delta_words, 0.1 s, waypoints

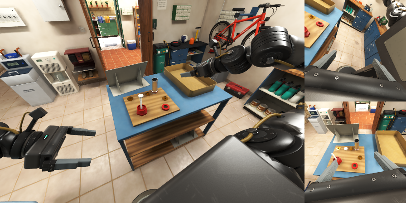R 204 257 516, -43 53 73, 80 -15 58, 110. L -201 329 147, 86 48 18, 35 -29 -89, 110. Base. Camera 1507, 0 68 73, 100 0 0

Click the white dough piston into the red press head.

R left 3 down 2 away 5 tipaway 0 L left 3 down 2 away 4 tipaway 0 B557500500
